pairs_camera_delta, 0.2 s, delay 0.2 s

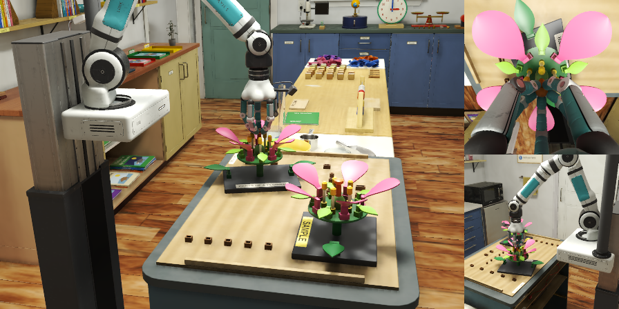R 81 -78 1607, 3 94 33, -93 14 -33, 18, tips 0 -16 147, 16 -5 147, 10 14 147, -10 14 147, -17 -5 146. Base. Camera 634, -3 -94 -33

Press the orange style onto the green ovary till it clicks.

position x=+0 y=+7 z=+2 rotation rx=+0.2 ry=+0.0 rz=+0.0 grip=-15 thumb thumb_x=+0 thumb_y=+5 thumb_z=-2 index index_x=-7 index_y=+2 index_z=-3 middle middle_x=-4 middle_y=-6 middle_z=-3 ring ring_x=+4 ring_y=-7 ring_z=-3 little little_x=+5 little_y=+3 little_z=-2 | base forward=+0 left=+0 turn_left=+0.0
